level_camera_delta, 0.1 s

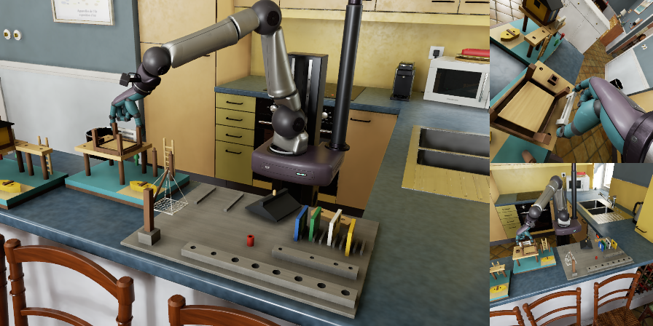R -341 344 1129, 0 100 1, -90 0 43, 60, tips 15 -5 124, 15 98 125, 6 43 73, -10 41 63, -22 40 57. Base. Camera 496, 1 36 93, 100 -3 0

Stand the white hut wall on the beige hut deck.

R501487500500500500501t500500500i500500500m500500500r500500502l501500502 B500500500
